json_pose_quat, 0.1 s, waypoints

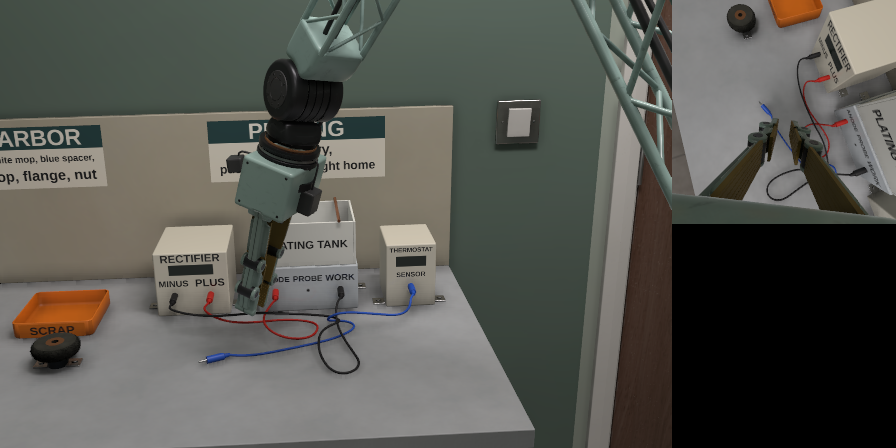R 752 212 101, 24 16 -96, 55 -83 0, 24. Base. Camera -244 693 584, 80 -51 -32, -55 -84 -2
{"arm": {"position": [0.752, 0.212, 0.101], "rotation": [0.043, -0.947, -0.287, -0.142], "gripper": 0.024}, "base": [0.000, 0.000, 0.000]}

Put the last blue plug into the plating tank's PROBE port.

{"arm": {"position": [0.756, 0.248, 0.099], "rotation": [0.063, -0.922, -0.350, -0.153]}, "base": [0.000, 0.000, -0.001]}
